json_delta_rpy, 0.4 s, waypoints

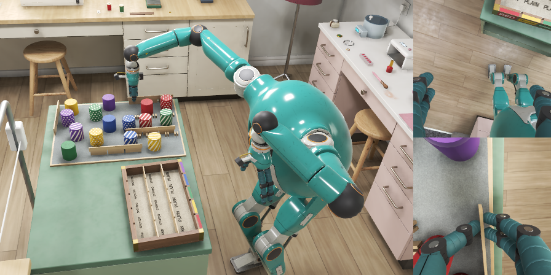R 446 -617 47, -1 -6 -100, -26 -96 6, 2, tips 0 -10 146, 12 9 147, -12 9 147. L 330 251 247, -1 -1 -100, 0 -100 1, 126, tips 0 75 145, 12 -74 147, -12 -74 147. Base. Camera 953 1077 1242, -37 -69 -63, -90 43 6

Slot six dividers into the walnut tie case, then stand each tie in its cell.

{"right": {"position": {"x": 0.0, "y": -0.2, "z": 7.6}, "grip": 0.00, "thumb": {"thumb_x": 0.0, "thumb_y": 30.5, "thumb_z": -20.3}, "index": {"index_x": 0.0, "index_y": -24.4, "index_z": -13.4}, "middle": {"middle_x": 0.0, "middle_y": -21.4, "middle_z": -12.2}}, "left": {"position": {"x": 0.3, "y": 0.0, "z": 0.0}}, "base": {"forward": 0.0, "left": 0.1, "turn_left": 0.0}}
